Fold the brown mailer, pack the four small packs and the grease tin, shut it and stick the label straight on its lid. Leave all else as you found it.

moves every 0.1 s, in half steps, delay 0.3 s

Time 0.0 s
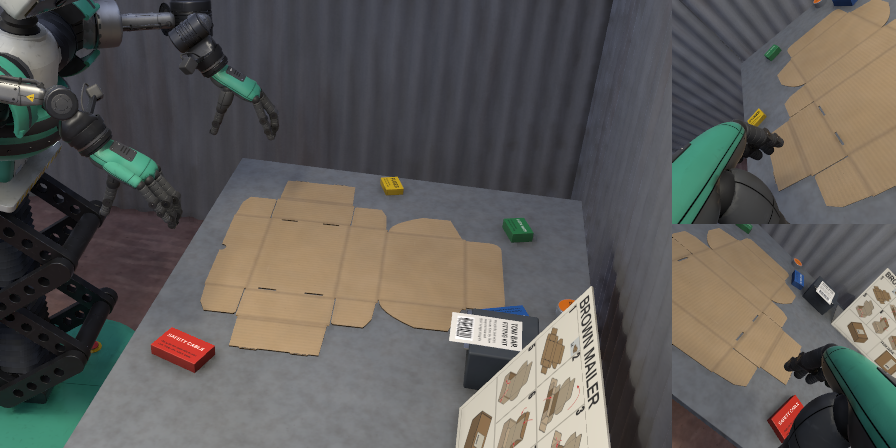C532 R429689557499600500600501492096t515488623i521606624m504606625r487607622l472604602e325619539 L463695649500600499400500508096t515512623i521394624m504394625r487393622l472396602e427666735

hold
Lt507496501i500497499m500499500
Lt537473501i501491496m500491499r500496499
Lt558443487i503475486m500478495r498487495l497496497
Lt551418467i505470479m500461483r496472485l494491493
Lt511411453i505470475m500464479r496469480l490484486
Lt486437463i503484485r497478484l491484485
Li501495494m500491491r499491492l494492492
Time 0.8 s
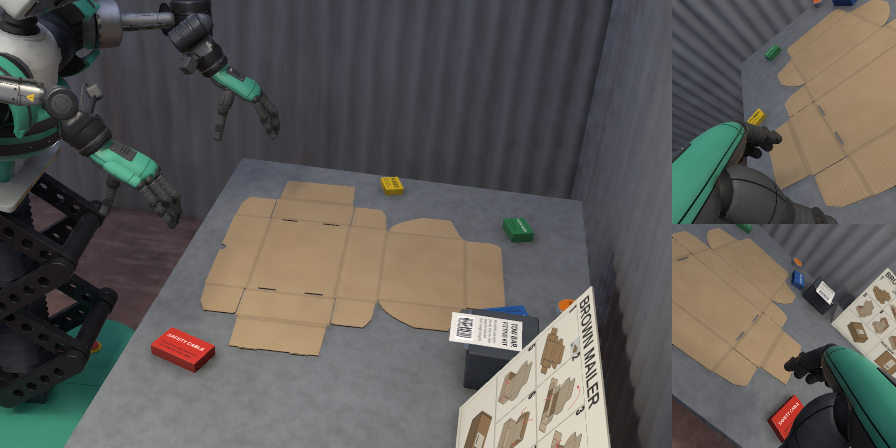C532 R429689557499600500600501492096t515488623i521606624m504606625r487607622l472604602e325619539 L463695649500600499400500508095t538499625i521390622m504388625r487391621l472395602e427666735

Lt488490496i501498498m501499499l497497497
Lt493501505i501507506m501530520r500513510l499501500
Lt491511513i502516512m501585516r503561520l502525513
Lt484517516i502527518m501607475r506598491l512567505
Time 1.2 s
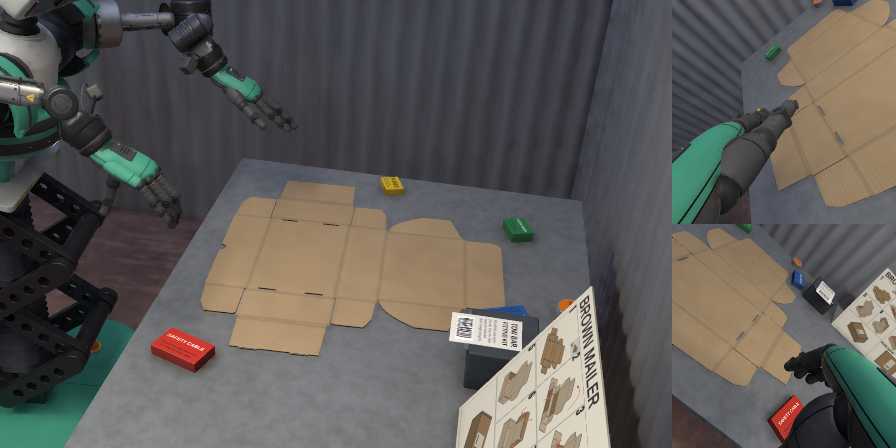C532 R429689557499600500600501492096t515488623i521606624m504606625r487607622l472604602e325619539 L463695649500600499400500508032t564401577i526360601m504348604r483358601l462381590e427666735

Lt478518512m501579444r507587450l516578472
Lt482513507r504544439l511552452
Lt491506501i500506503m500504478l506515460
Lt496503500i500503501m500500493l503500485
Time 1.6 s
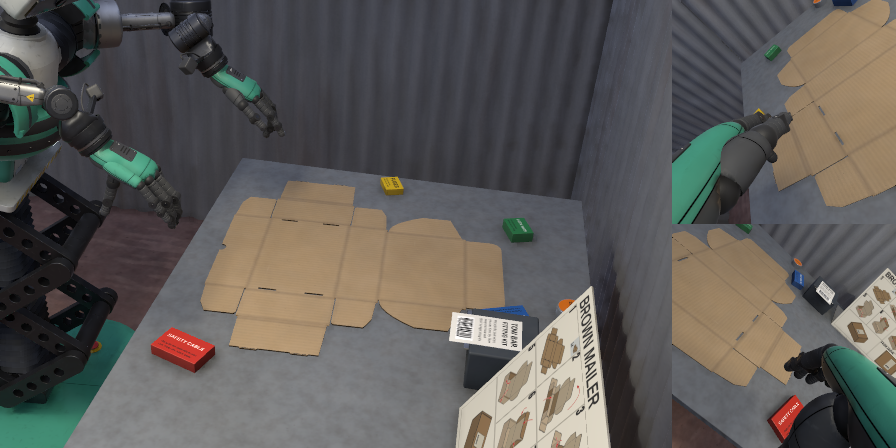C532 R429689557499600500600501492096t515488623i521606624m504606625r487607622l472604602e325619539 L463695649500600499400500508000t551409589i528376614m505430619r486418620l467411605e427666735

Lt499502501m500499495l501499495
Rt507504501i500503499m500501500 Lt499502501l501500497
Rt537527501i501509496m500509499r500504499 Lt500501500
Rt558557487i503525486m500522495r499513495l497504497
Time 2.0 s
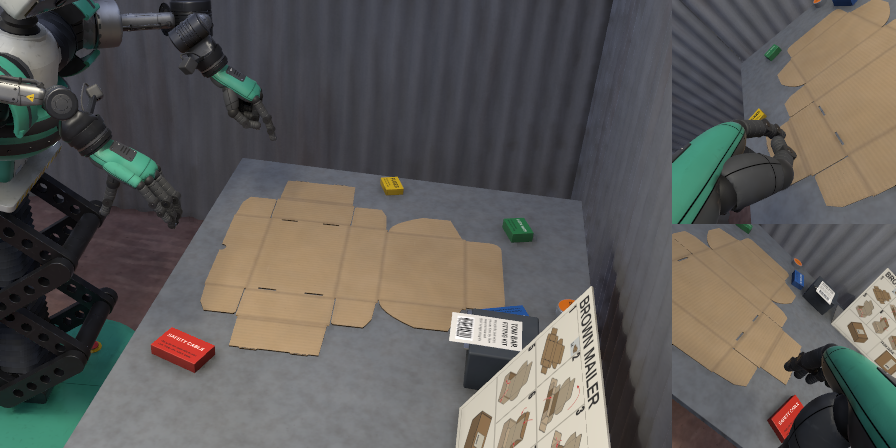C532 R428689557499600500600501492096t515488623i521606624m504606625r487607622l472604602e325619539 L463695649500600499400500508000t534420594i529389621m505461569r490462560l477463559e427666735

Rt551582467i505531479m500539482r497528485l494509493 Ll500500499
Rt512589453i505530475m500536479r495531480l490516486
Rt486563463i503515485l491516485
Ri501504496m501508493r498509492l494508492
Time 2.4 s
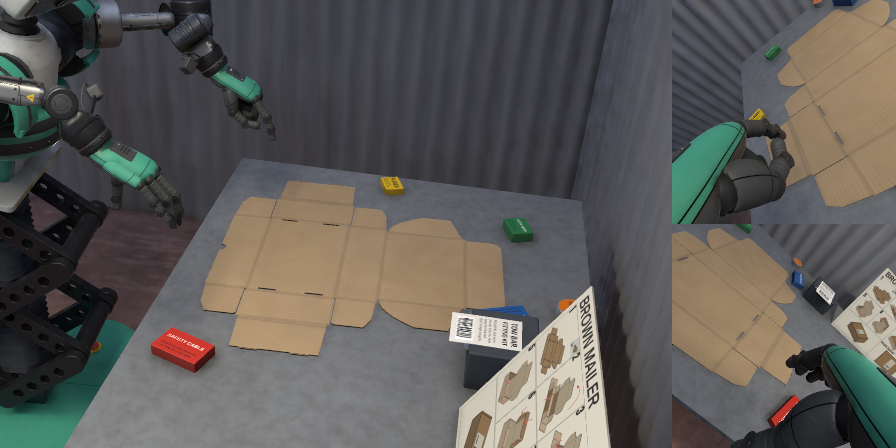C532 R429689557499600500600501492090t551511624i522614620m504616624r487611620l471605602e325619539 L463695649500600499400500508000t533422594i529390621m506460564r490462559l478463555e427666735

Rt487510496i501502498m501499501l497503497
Rt493498505i501493506m500468519r501487510l499499500
Rt491489513i502481515m500414514r503444521l502475513
Rt484483516i502472519m501394471r506404494l512433505
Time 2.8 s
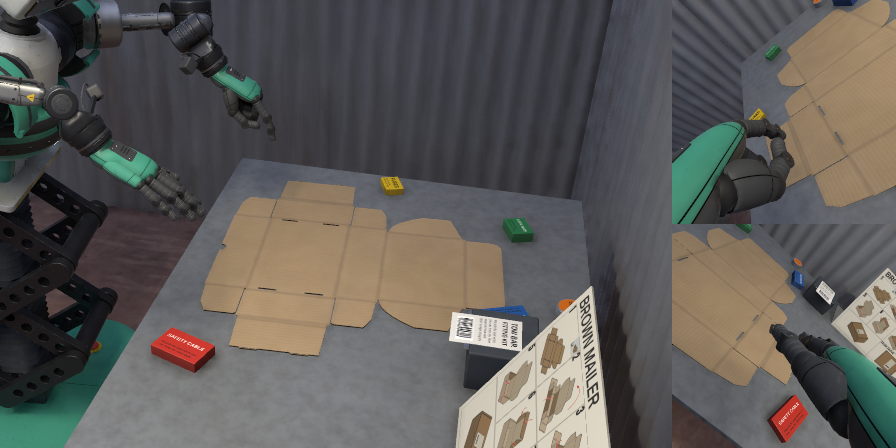C532 R429689557499600500600501492032t563599577i526640601m504652604r483642601l462619591e325619539 L463695649500600499400500508000t533422594i529390621m506460564r490462559l478462554e427666735

Rt479482512i502480513m501424444r507411454l517422471
Rt482490505i500487506r503452439l511448450
Rt490494502i500494502m500497480r501490460l507484461
Rt497497500m500500493l503501484
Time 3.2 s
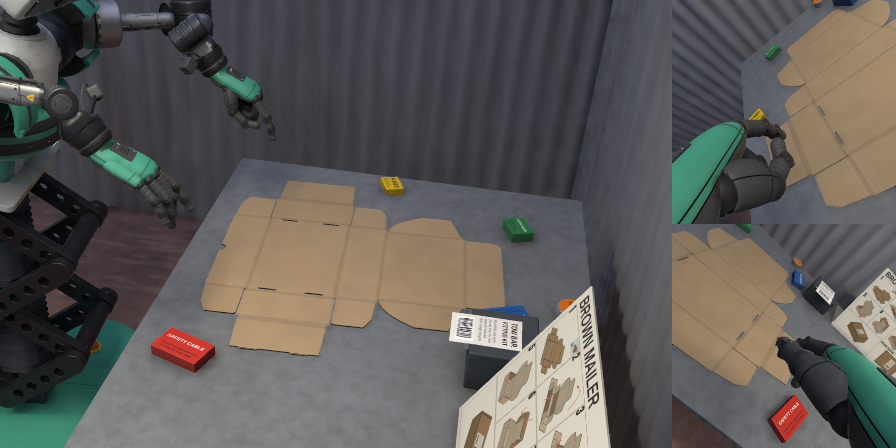C532 R428689557499600500600501492000t551591589i528623615m504568618r487585621l467589606e325619539 L463695649500600499400500508000t533422594i529390621m506460564r490462559l478462554e427666735

Rt499497502m500501495r500501496l501501495
R500494500t500497501l500500498 L500492500
R497480500t500498500l500500498e494506482 L498478501e494510492
R497464500e495500469 L497462500500500497500e488508487
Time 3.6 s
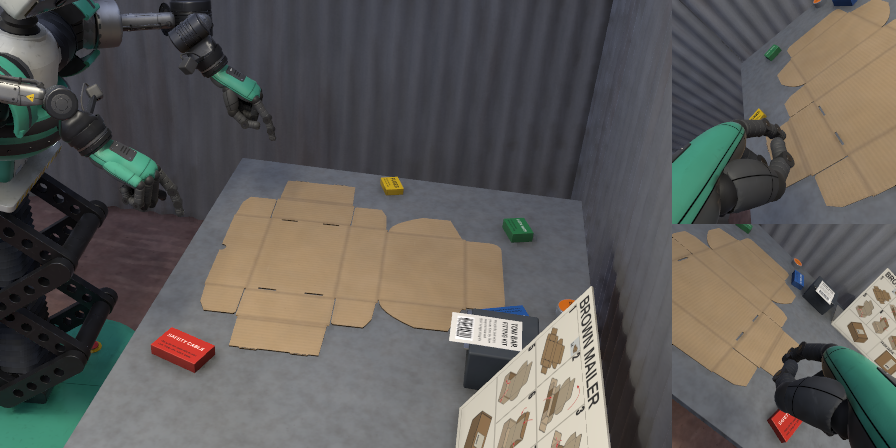C532 R428689557499600500600501492000t533581594i529610621m505539568r490537561l478537558e325619539 L463695649500600499400500508000t533422594i529390621m506460564r490462559l478462554e427666735

R497450500500500497500e496486471 L497452500e485494486
R496446501e498482474 L496446501e485486483
R498450501e501478477 L498450501e485480486
R500458500e506472481 L500460500e485476489
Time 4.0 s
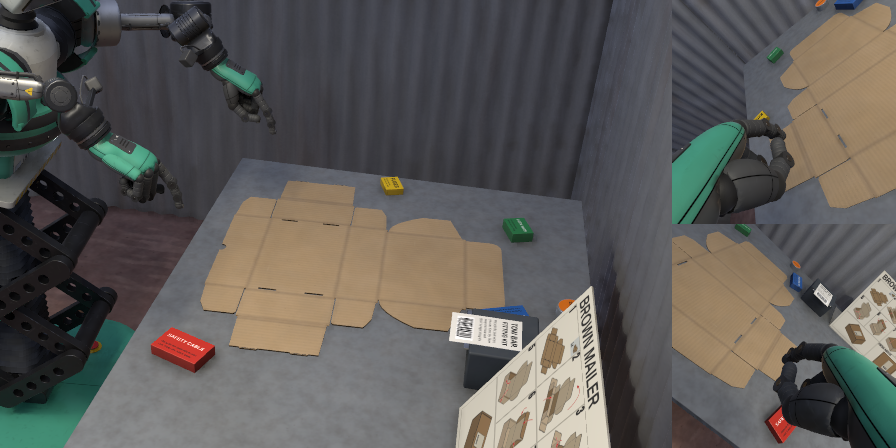C532 R429686557499600500600501492000t533578595i529610621m505540564r490538559l478537555e324620536 L463692649500600499400500508000t533422594i529390621m506460564r490462559l478462554e426667733

R503458500e505472484 L502460499e485476489
R500460500e505474484 L502460499e486476491
R500462500e507474485 L500464500e486478491
R500462500e507474485 L500462500e486480488
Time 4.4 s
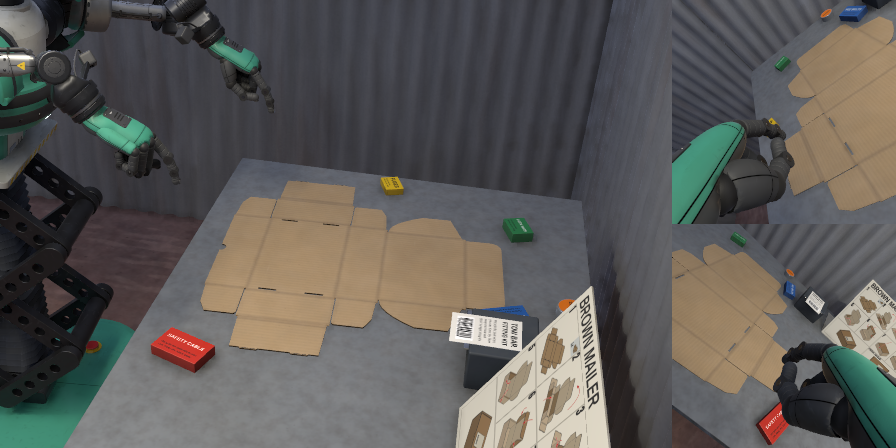C532 R428673557500600500600500492000t533578594i529610621m505540564r490538559l478537554e324615531 L462679649501600500400501508000t533422594i529390621m506460564r490462559l478462554e422663730

R500466500500500503500e509476486 L500466500501500502500e485486486
R502476499e509480486 L501478502e483492487
R503492500e506492491 L502494499e486508488
Re502502496 Le494514492
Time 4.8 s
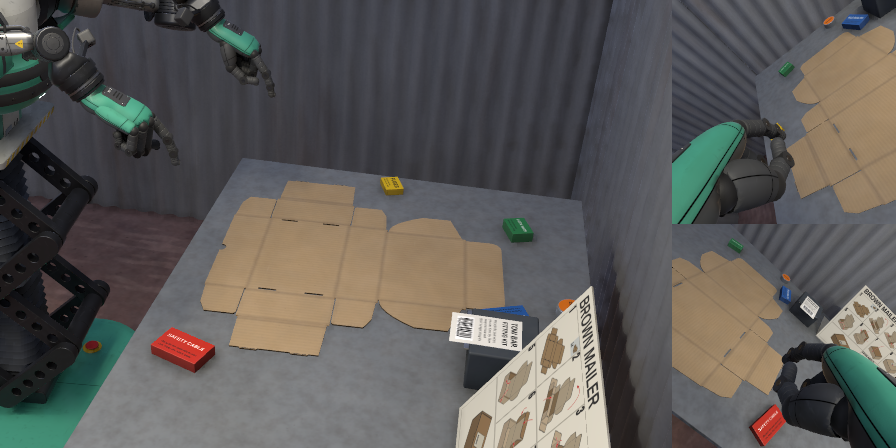C532 R428665557500600500600500492000t533578594i529610621m505540564r490538559l478537554e325609527 L463670649501600499400501508000t533422594i529390621m506460564r490462559l478462554e419658728

hold
hold
hold
hold
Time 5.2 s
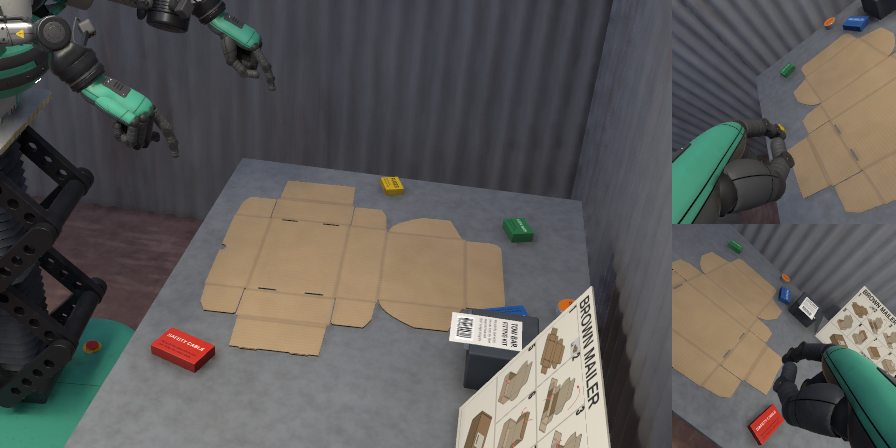C532 R428662557499600500600501492000t533578594i529610621m505540564r490538559l478537554e326607525 L463668649500600500400500508000t533422594i529390621m506460564r490462559l478462554e417658725

Re501522492
Re505546484
Re507554482
Re509550486
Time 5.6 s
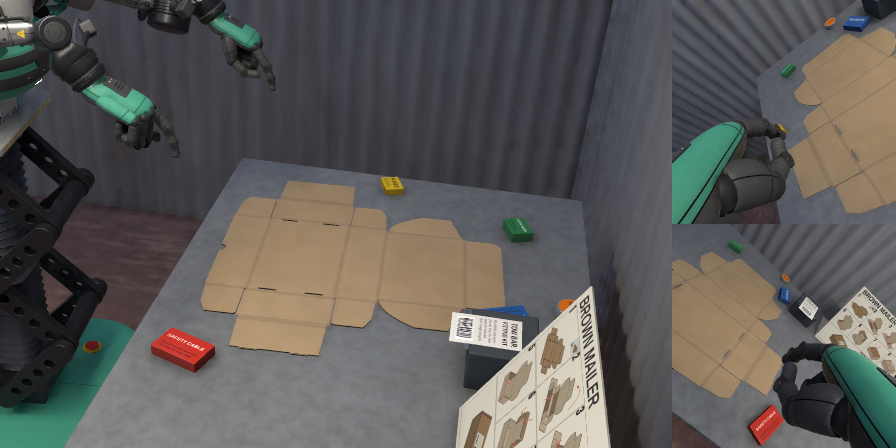C532 R429662557499600500600501492000t533578594i529610621m505540564r490538559l478537554e326607525 L463668649500600500400500508000t533422594i529390621m506460564r490462559l478462554e417658725

Re509544489
Re509538491
R498500501e508532494
Re506528495
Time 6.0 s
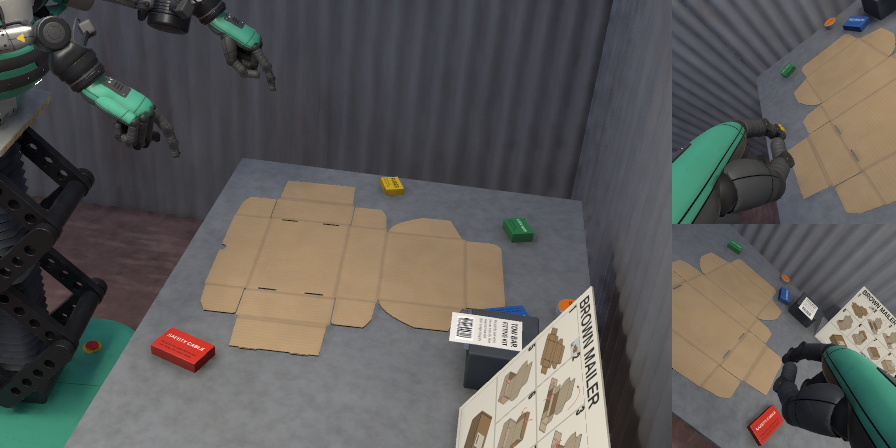C532 R429662556499600500600501492000t533578594i529610621m505540564r490538559l478537554e327617522 L463668649500600500400500508000t533422594i529390621m506460564r490462559l478462554e417658725

Re509528496
Re508524497
Re508522497
Re508524497
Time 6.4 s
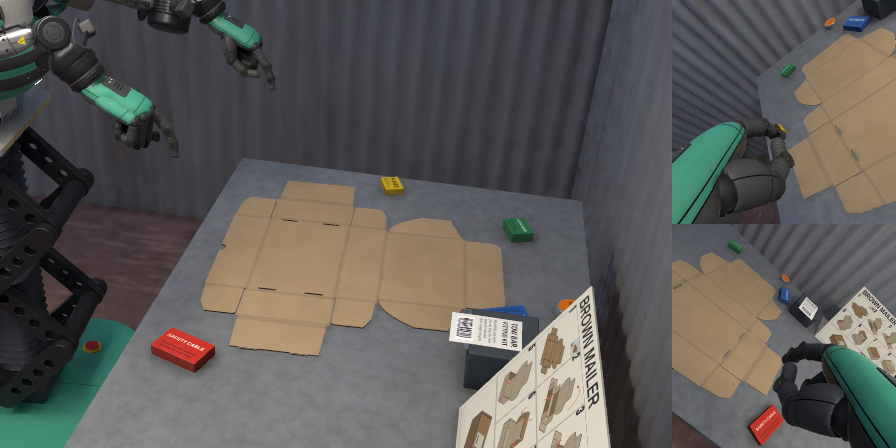C532 R429662557500600500600500492000t533578594i529610621m505540564r490538559l478537554e329625521 L463668649500600500400500508000t533422594i529390621m506460564r490462559l478462554e417658725

hold
Re509516499
Re508520497
Re512524499
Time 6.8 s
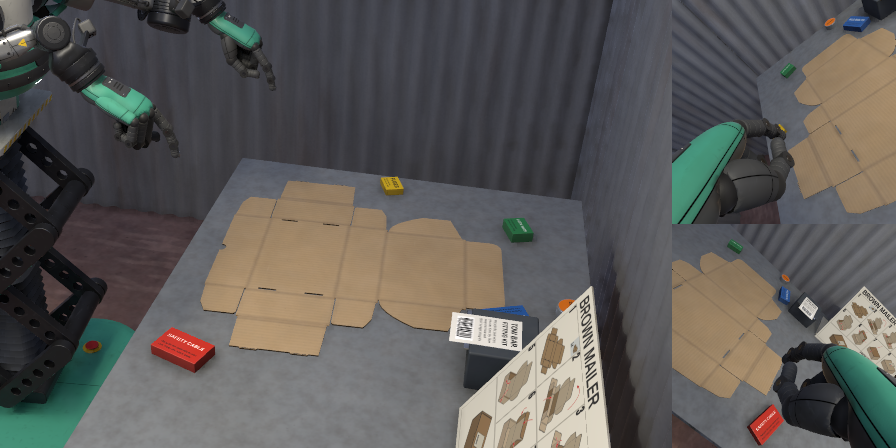C532 R429662557500600500600500492000t533578594i529610621m505540564r490538559l478537554e330630520 L463668649500600500400500508000t533422594i529390621m506460564r490462559l478462554e417658725

R500498500498500501500e509522499 Le500502497
R499498498e509520499 Le498500497
Re506516501
Re506518501 L498500501498500501500
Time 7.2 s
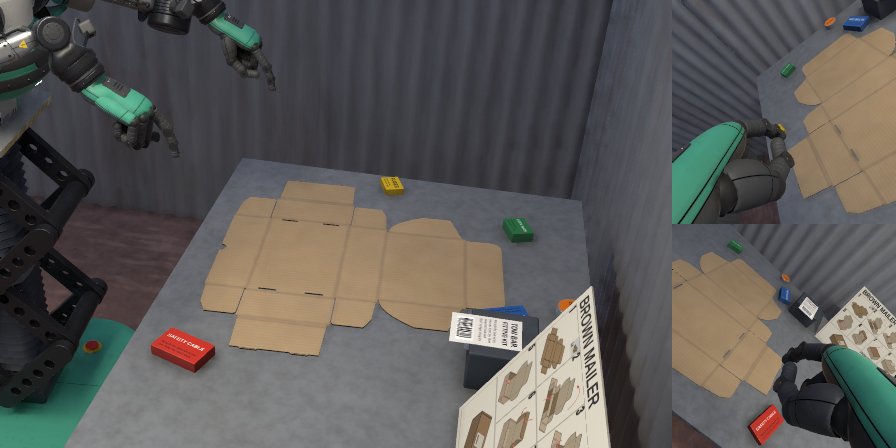C532 R428662557500600500600500492000t533578594i529610621m505540564r490538559l478537554e331634520 L463668649500600500400500508000t533422594i529390621m506460564r490462559l478462554e417659725

Re507522500 Le499496506
Re508522501
Re506520501
Re506524501
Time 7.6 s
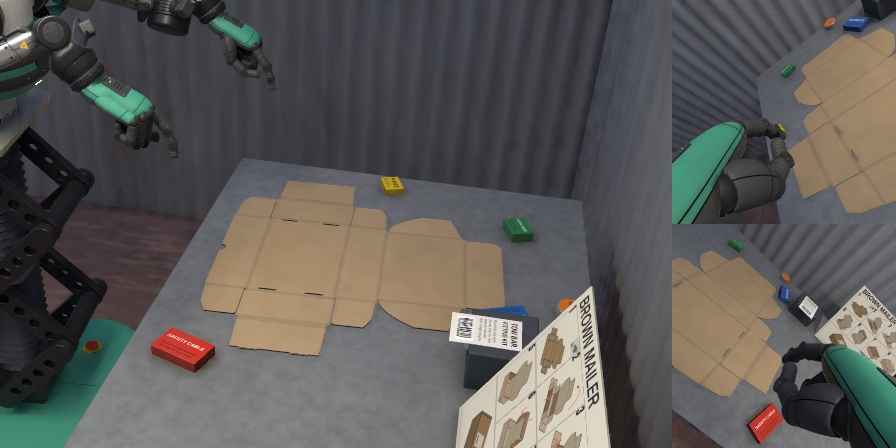C532 R428662556499600500600501492000t533578594i529610621m505540564r490538559l478537554e333638520 L463668649500600500400500508000t533422594i529390621m506460564r490462559l478462554e417659725

R499498498e510526503
R499500498e514528505
Re514530505
Re511526505
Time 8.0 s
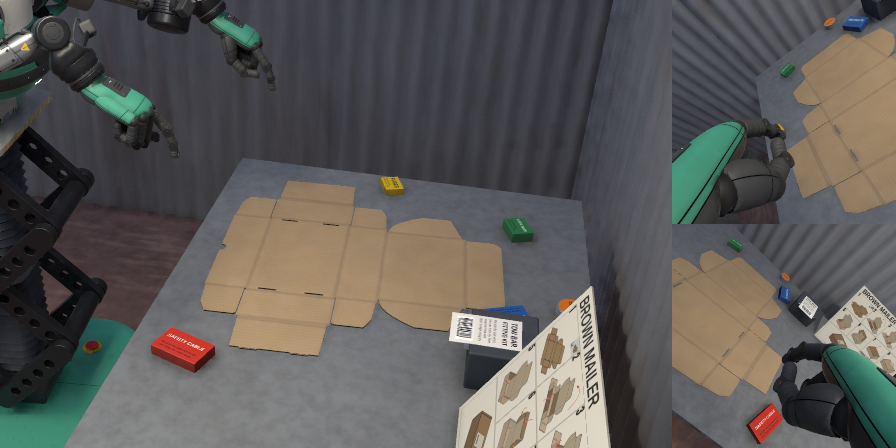C532 R429662557499600500600501492000t533578594i529610621m505540564r490538559l478537554e335642520 L463668649500600499400500508000t533422594i529390621m506460564r490462559l478462554e417658725

hold
hold
hold
hold
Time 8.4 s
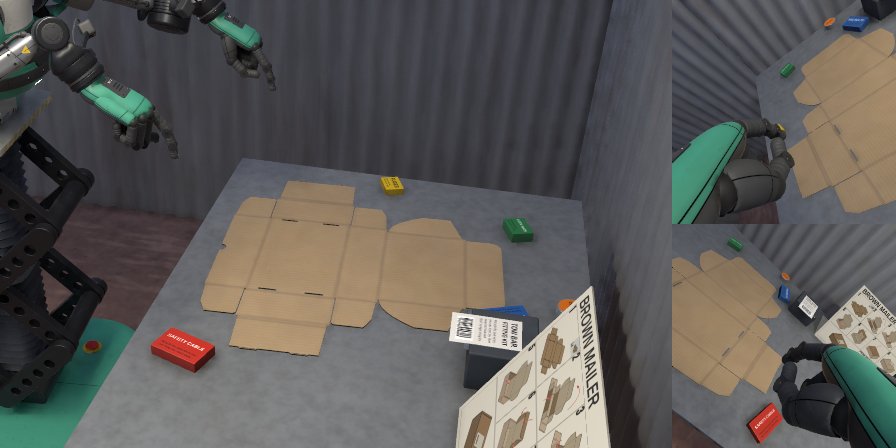C532 R429662557499600500600501492000t533578594i529610621m505540564r490538559l478537554e337649521 L463668649500600499400500508000t533422594i529390621m506460564r490462559l478462554e417658725

B503498495
B510492483
B518485470
B521482464
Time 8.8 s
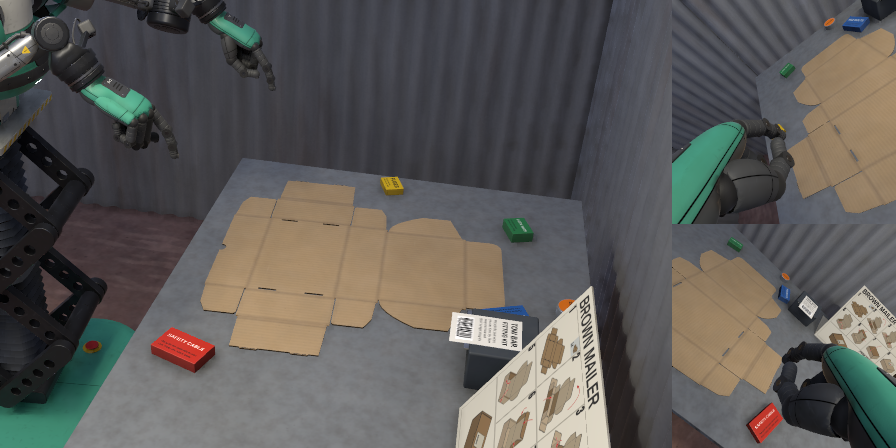C532 R428662556499600500600501492000t533578594i529610621m505540564r490538559l478537554e337649521 L463668649500600499400500508000t533422594i529390621m506460564r490462559l478462554e417658725

B519484469
B511491482
hold
hold
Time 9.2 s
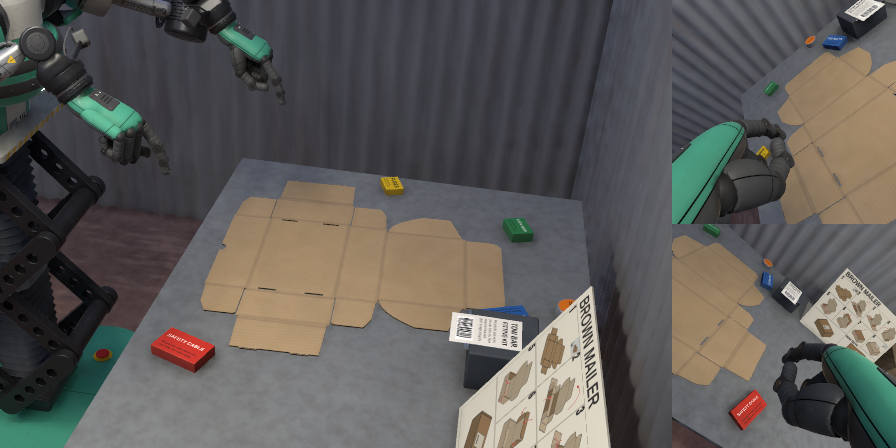C532 R427662541499600500599501483000t533578594i529610621m505540564r490538559l478537554e333649515 L470668630500600499401500517000t533422594i529390621m506460564r490462559l478462554e428658713

hold
L503502498
hold
hold
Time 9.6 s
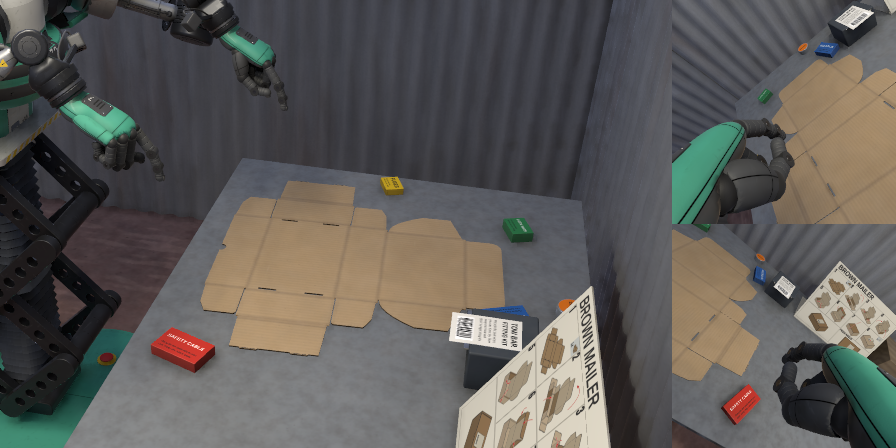C532 R426661539499600500598501482000t533578594i529610621m505540564r490538559l478537554e332649513 L470667627500600499402500519000t533422594i529390621m506460564r490462559l478462554e433658708

hold
hold
hold
R542532496500492500500e505456489 L531532522500508500500
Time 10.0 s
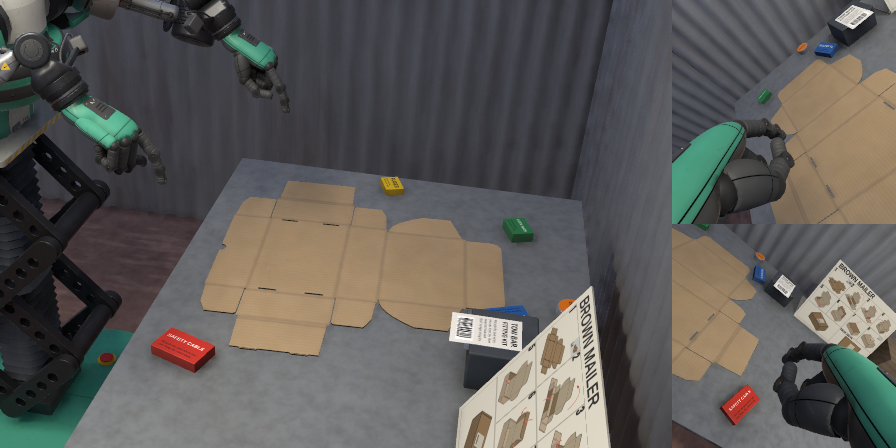C532 R427662538499600500598501482000t533578594i529610621m505540564r490538559l478537554e332649513 L471668626500600499402500519000t533422594i529390621m506460564r490462559l478462554e433658708

R583564491500484500500e523408481 L559566543500514500500
R598574495500482500500e547400483 L571580557500516500500
R599572500500482497500e569418489 L573580558500516500500
R598572498499482496500e583442499 L571578560500516500500e483512527
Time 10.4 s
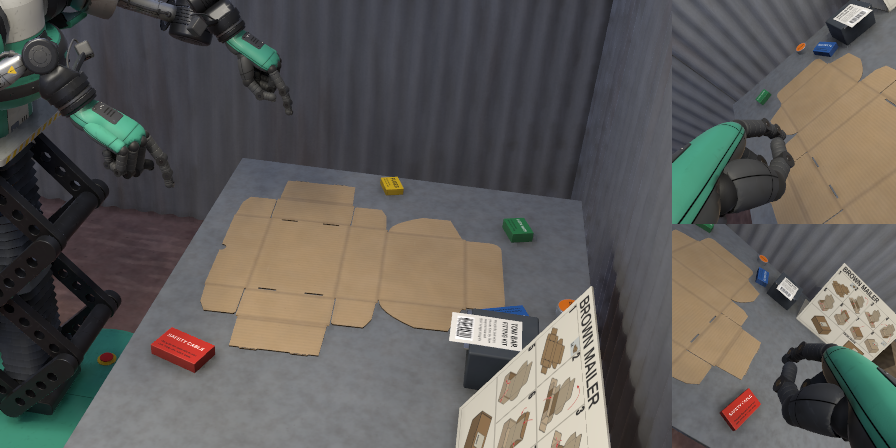C532 R429664538500600500599500484000t533578594i529610621m505540564r490538559l478537554e332645512 L473670629500600499402500521000t533422594i529390621m506460564r490462559l478462554e432659710

R596576496500482497500e592472504 L569578556500518500500e474512536
R596576496502482496500e599490510 L569576556499518498500e478508531
R598576498502482496500 L569580556499516498500
R598574498500482497500 L570580558499516498500
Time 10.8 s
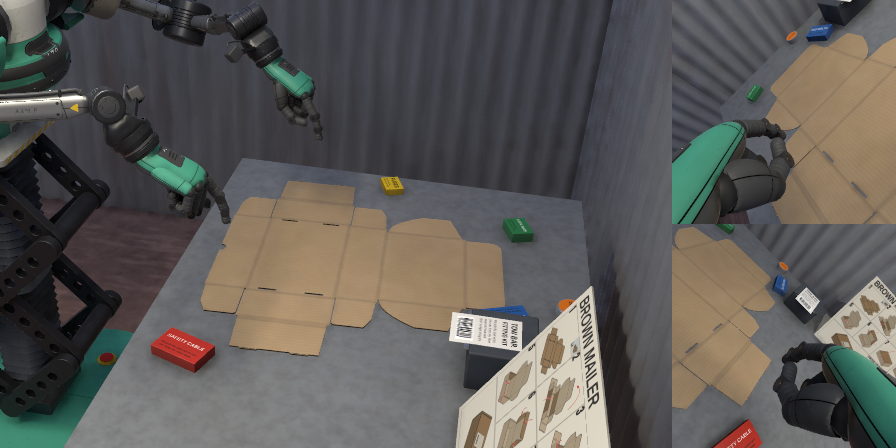C532 R453682538498600499600502499000t533578594i529610621m505540564r490538559l478537554e347626510 L490690642499600500406499534000t533422594i529390621m506460564r490462559l478462554e426663721

R596572496499482496500 L571578557499516498500
R596574496499482496500 L571578557500516497500
R595574495500482497500 L563572553500516497500
R588568495500484497500 L539544533
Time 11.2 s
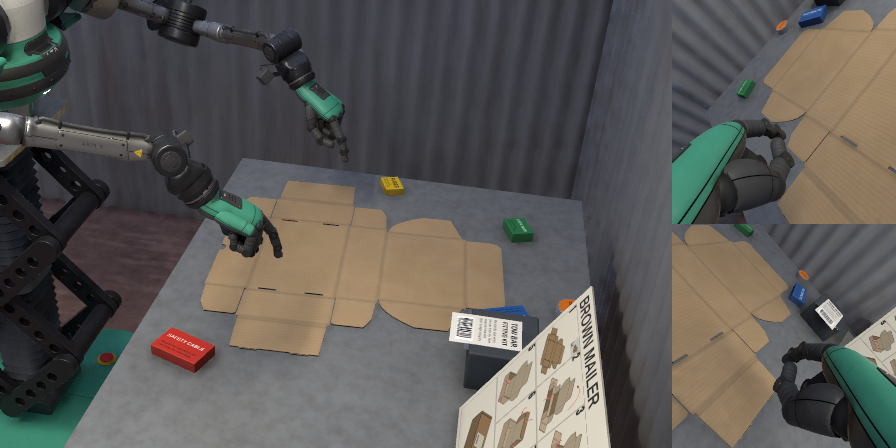C532 R474699537498600500599502513000t533578594i529610621m505540564r490538559l478537554e369625514 L505706654499600500411499546000t533422594i529390621m506460564r490462559l478462554e423665725

R582564497499484496500 L514514512
R558546497499488496500
R523522501500496497500
R504504499
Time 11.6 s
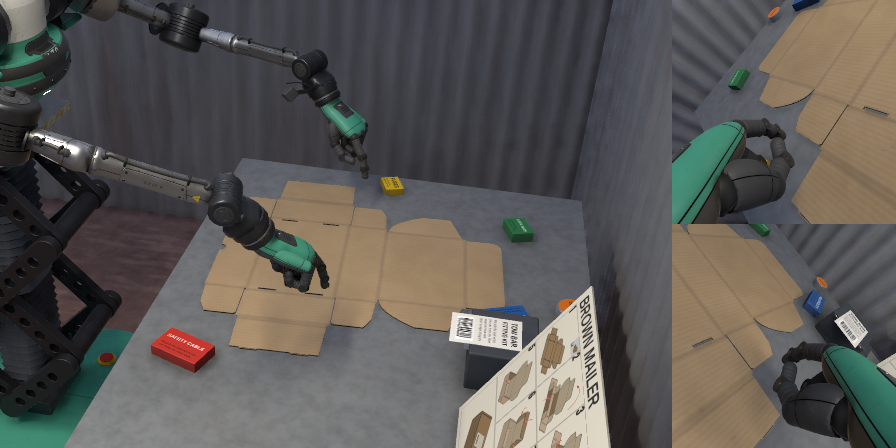C532 R494714536498600500596501526000t533578594i529610621m505540564r490538559l478537554e390636525 L516719662499600500416499554000t533422594i529390621m506460564r490462559l478462554e424667721

hold
L500500500
hold
L502500499e494520485
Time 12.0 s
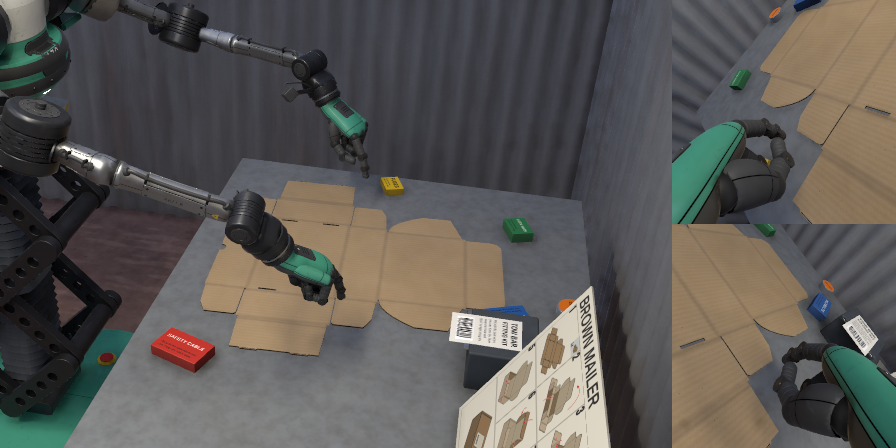C532 R499719536500600500595500530000t533578594i529610621m505540564r490538559l478537554e398644533 L516719663500600500416500554000t533422594i529390621m506460564r490462559l478462554e424667721

L499498498500502500500e488536477
L497500500e487536472
Le489534471
Le489532468
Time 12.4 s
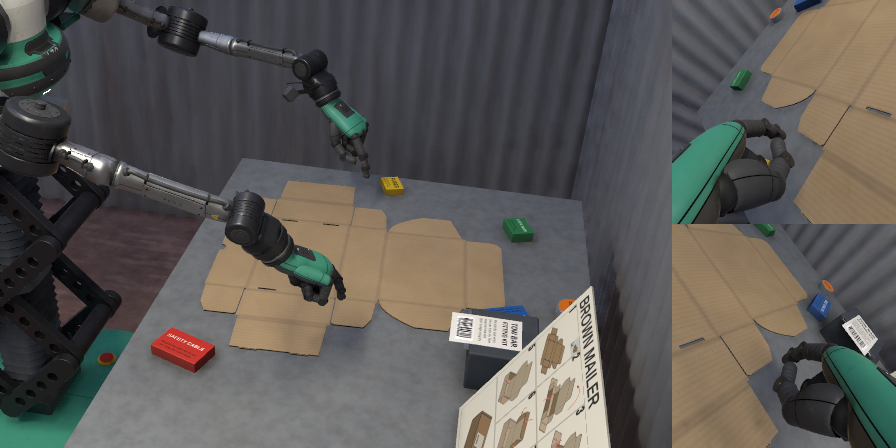C532 R499719536500600500595500530000t533578594i529610621m505540564r490538559l478537554e398644533 L516719663500600500416500554000t533422594i529390621m506460564r490462559l478462554e424669720

Le490528470
hold
hold
hold
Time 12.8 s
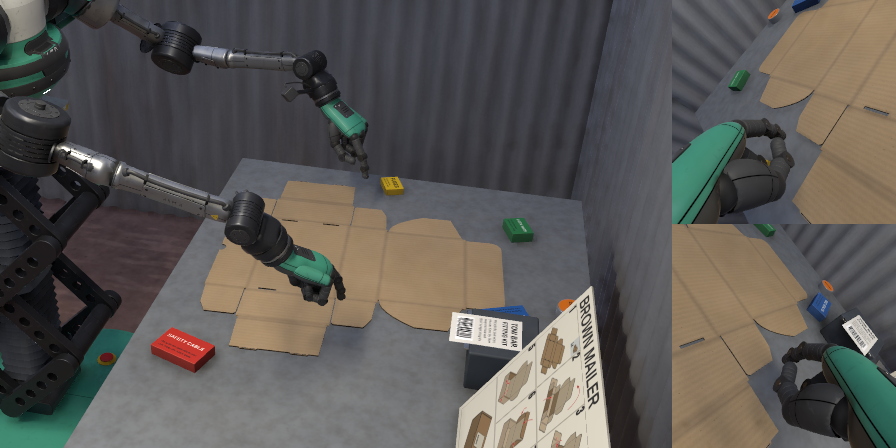C532 R499719536500600500595500530000t533578594i529610621m505540564r490538559l478537554e398644533 L516719663500600500416500554000t533422594i529390621m506460564r490462559l478462554e421676714

hold
Re497508500
Re493520498
R497502500e490526497
Re492530499
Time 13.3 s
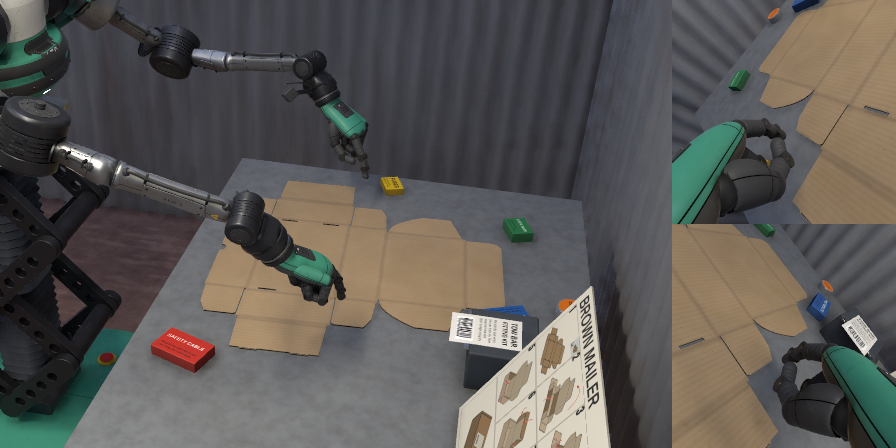C532 R499719536500600500595500530000t533578594i529610621m505540564r490538559l478537554e398644533 L516719663500600500416500554000t533422594i529390621m506460564r490462559l478462554e420678712

Re492530503
R497500500e492532503
Re494532505
R498502501501500502500e497530510
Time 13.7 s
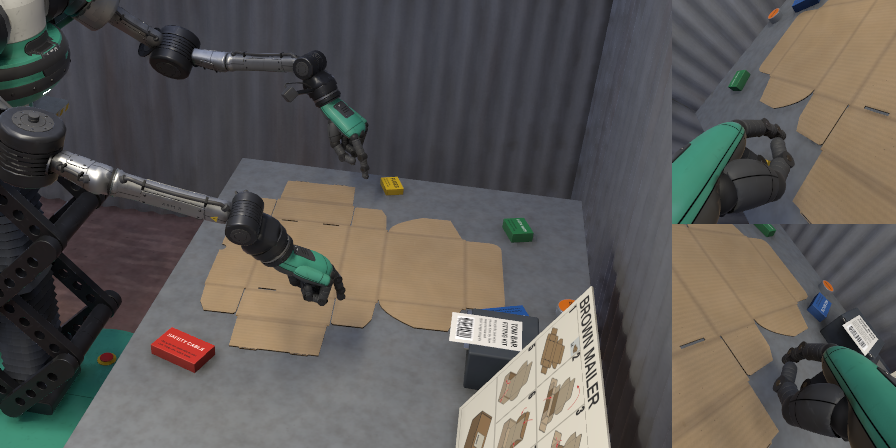C532 R499719536500600500595500530000t533578594i529610621m505540564r490538559l478537554e396649533 L516719663500600500416500554000t533422594i529390621m506460564r490462559l478462554e420678712

Re498528511
R498502501e497530512
Re498530514
R498500501e500528517
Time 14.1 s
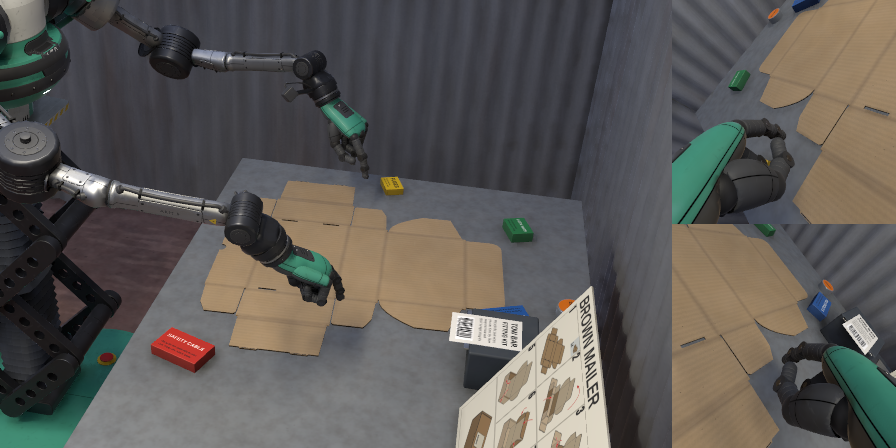C532 R499719536500600500596500530000t533578594i529610621m505540564r490538559l478537554e395655534 L516719663500600500416500554000t533422594i529390621m506460564r490462559l478462554e420678712

R498502501e501528519
R500502503e503528520
Re505528524
L500500500
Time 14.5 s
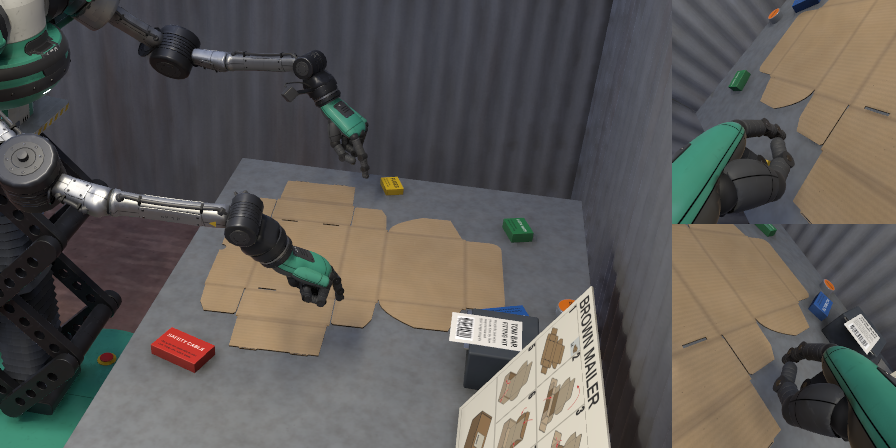C532 R499719536500600500596500530000t533578594i529610621m505540564r490538559l478537554e394662537 L516719663500600500416500554000t533422594i529390621m506460564r490462559l478462554e420678712

R498500501e501510509
hold
hold
hold
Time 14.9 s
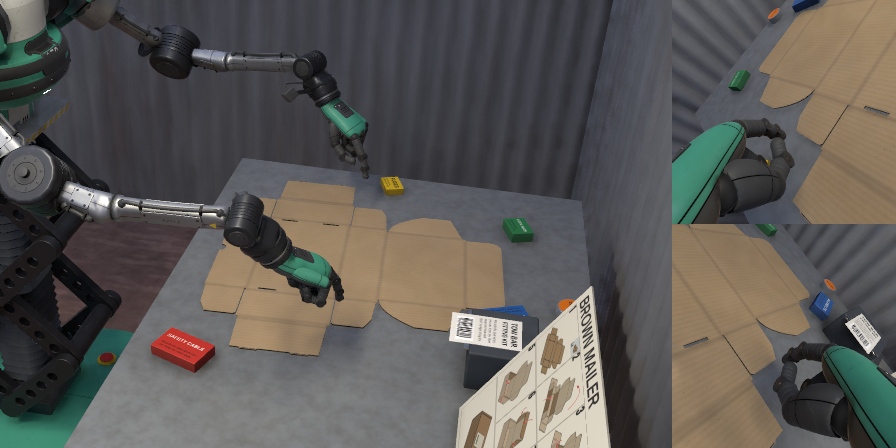C532 R499719536500600500596500529000t533578594i529610621m505540564r490538559l478537554e395667541 L516719663500600500416500554000t533422594i529390621m506460564r490462559l478462554e420678712

R499528498500498500500 L495524496500498500500
R496556498 L490548493
R494562499 L490554493
R497552500 L492544496
